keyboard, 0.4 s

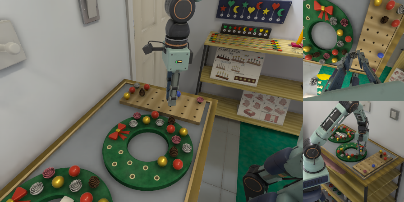R 71 357 508, 0 100 0, -13 0 99, 26. Base. Camera 471, 1 59 81, 100 -1 0

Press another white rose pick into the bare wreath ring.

> a18 r2 s86 q6 x10
